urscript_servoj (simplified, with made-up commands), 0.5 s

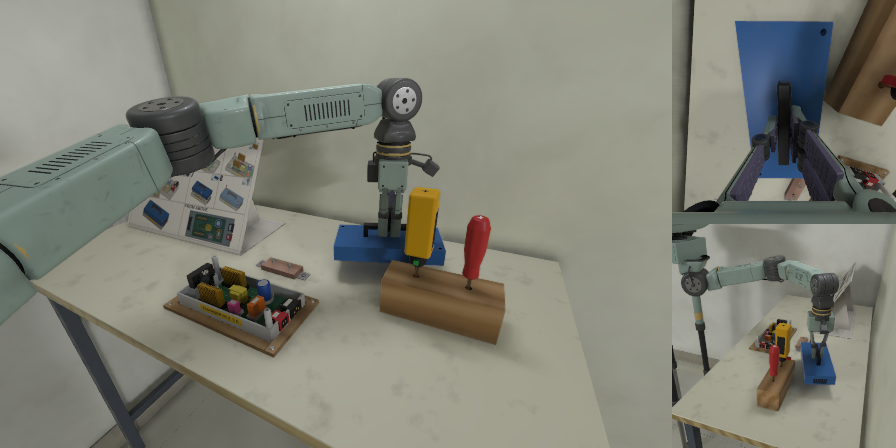R joints -20 103 90 70 79 94 20, 825 -168 904, 1 0 -100, -94 -33 -1, 13. Torso joints 619. Base. Camera 274 -333 1182, 80 42 -43, 46 -89 -3
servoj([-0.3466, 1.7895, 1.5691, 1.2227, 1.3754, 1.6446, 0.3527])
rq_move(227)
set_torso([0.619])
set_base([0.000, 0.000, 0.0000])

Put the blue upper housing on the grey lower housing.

servoj([-0.7234, 1.8354, 1.4647, 1.6408, 1.2998, 1.6561, 0.0519])
rq_move(255)
set_base([0.000, 0.000, -0.0001])
